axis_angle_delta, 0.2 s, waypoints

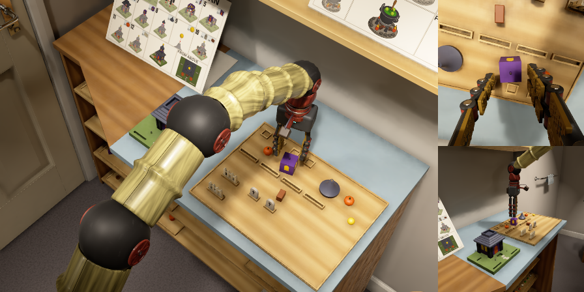R 738 -266 96, 1 0 -100, 14 99 0, 52. Base. Camera -185 -347 1305, 58 18 -80, 29 -96 0

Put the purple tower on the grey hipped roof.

position: 0.0 0.0 -0.3; rotation: -0.75 -0.26 -0.61 0.2
base: -0.1 0.0 0.0
